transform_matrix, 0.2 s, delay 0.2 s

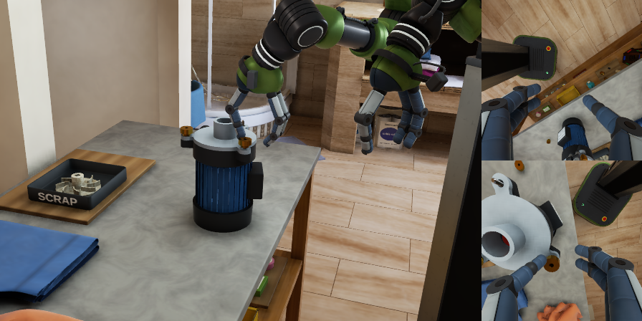R 388 -231 224, 0 -1 -100, -58 82 -1, 43, tips 0 -32 146, 12 28 147, -12 28 147. L 305 26 284, 0 0 -100, 100 2 0, 63, tips 0 41 145, 12 -39 146, -12 -40 146. Base. Camera 951 617 588, -49 -78 -38, -86 52 4
right matrix: -0.817 -0.576 0.004 0.388 -0.576 0.817 -0.009 -0.231 0.002 -0.010 -1.000 0.224; gripper: 0.043; thumb: 0.000 -0.032 0.146; index: 0.012 0.028 0.147; middle: -0.012 0.028 0.147
left matrix: -0.015 1.000 0.001 0.305 1.000 0.015 0.002 0.026 0.002 0.001 -1.000 0.284; gripper: 0.063; thumb: 0.000 0.041 0.145; index: 0.012 -0.039 0.146; middle: -0.012 -0.040 0.146
base: 0.000 0.000 0.000

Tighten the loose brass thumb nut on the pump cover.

right matrix: -0.818 -0.575 0.001 0.375 -0.575 0.818 -0.004 -0.210 0.001 -0.004 -1.000 0.223; gripper: 0.038; thumb: 0.000 -0.027 0.145; middle: -0.012 0.029 0.147
left matrix: -0.015 1.000 0.002 0.304 1.000 0.015 0.002 0.026 0.002 0.002 -1.000 0.284; gripper: 0.064; index: 0.012 -0.040 0.146
